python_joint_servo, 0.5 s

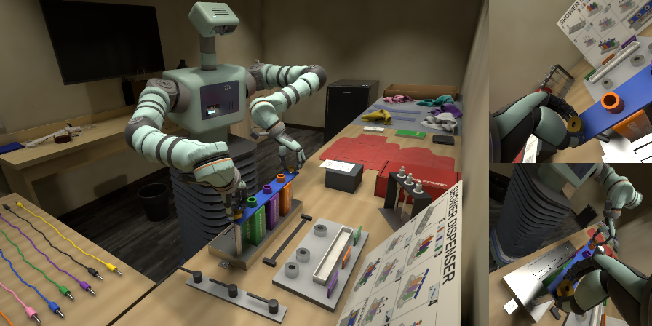R joints 70 53 -50 51 154 -122 -56, 552 -304 156, -1 -1 -100, -36 93 -1, 26, tips 12 19 104, 20 57 105, 6 57 105. L joints 98 25 -87 99 99 -118 162, 478 -14 157, 0 0 -100, -90 -45 0, 24, tips 13 -21 105, 20 -58 106, 5 -57 106. Torso joints 256. Base. Camera 1030 -656 544, -71 58 -40, 65 76 -6
right.servo_j([1.229, 0.919, -0.872, 0.886, 2.686, -2.134, -0.981])
right.gripper.move(0.026)
right.move_thumb(0.012, 0.019, 0.104)
right.move_index(0.020, 0.057, 0.105)
right.move_middle(0.006, 0.057, 0.105)
left.servo_j([1.710, 0.441, -1.513, 1.732, 1.727, -2.053, 2.823])
left.gripper.move(0.024)
left.move_thumb(0.013, -0.021, 0.105)
left.move_index(0.020, -0.058, 0.106)
left.move_middle(0.005, -0.057, 0.106)
torso.move(0.256)
base.move(0.000, 0.000, 0.000)

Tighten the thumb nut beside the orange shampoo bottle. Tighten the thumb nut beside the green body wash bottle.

right.servo_j([1.014, 1.239, -0.854, 1.480, 2.172, -1.211, -0.350])
right.gripper.move(0.007)
right.move_thumb(0.014, 0.033, 0.101)
right.move_index(0.019, 0.050, 0.103)
right.move_middle(0.005, 0.048, 0.103)
left.servo_j([1.449, 0.682, -1.297, 1.920, 1.268, -1.446, 1.583])
left.gripper.move(0.006)
left.move_thumb(0.015, -0.040, 0.099)
left.move_index(0.019, -0.045, 0.102)
left.move_middle(0.005, -0.048, 0.102)
